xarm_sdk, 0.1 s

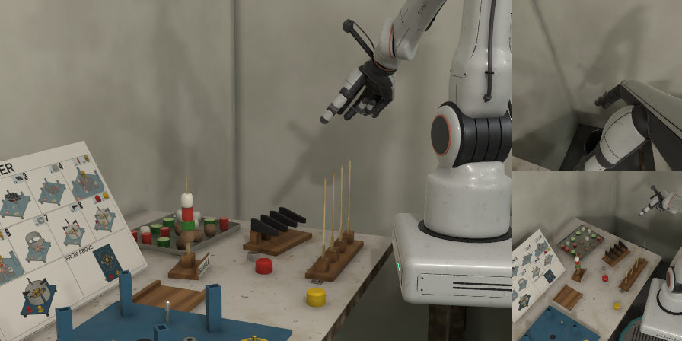R 306 -484 283, 61 -16 -77, -29 -96 -3, 136, tips 22 -13 176, 33 142 179, 9 148 178, -14 57 94, -30 55 85. Base. Camera 282 1293 522, 12 -97 -21, -99 -13 0
arm.set_servo_cartesian([305.5, -484.4, 283.4, -178.0, -39.2, -17.9])
arm.set_gripper_position(850)
arm.move_thumb(21.6, -13.4, 175.8)
arm.move_index(33.3, 142.3, 179.0)
arm.move_middle(9.1, 148.3, 177.7)
arm.move_ring(-14.1, 57.3, 94.0)
arm.move_little(-30.0, 55.3, 84.6)
base.move(0.0, 0.0, 0.0)

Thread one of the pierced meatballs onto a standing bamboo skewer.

arm.set_servo_cartesian([342.5, -468.0, 282.8, -179.1, -38.1, -11.2])
arm.set_gripper_position(716)
arm.move_thumb(21.6, 1.6, 176.8)
arm.move_index(33.3, 135.3, 178.0)
arm.move_middle(9.2, 136.3, 177.7)
arm.move_ring(-14.3, 57.3, 94.2)
arm.move_little(-30.0, 55.4, 84.0)
base.move(0.0, 0.3, 0.0)
